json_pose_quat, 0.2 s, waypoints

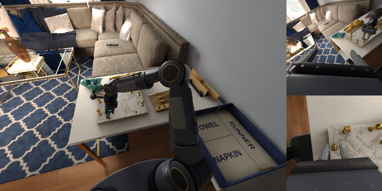R 492 58 69, 3 33 -95, 100 -8 0, 34. L 377 443 370, 81 -41 -42, -56 -73 -38, 110. Base. Head -19 47. Camera 47 -25 668, 64 -22 -74, -33 -94 0
{"right": {"position": [0.492, 0.058, 0.069], "rotation": [0.112, -0.725, -0.668, -0.122], "gripper": 0.034}, "left": {"position": [0.377, 0.443, 0.370], "rotation": [0.007, 0.759, -0.366, 0.539], "gripper": 0.110}, "base": [0.000, 0.000, 0.000], "head": [-0.335, 0.828]}

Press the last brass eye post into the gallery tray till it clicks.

{"right": {"position": [0.491, 0.040, 0.088], "rotation": [0.108, -0.744, -0.647, -0.125]}}
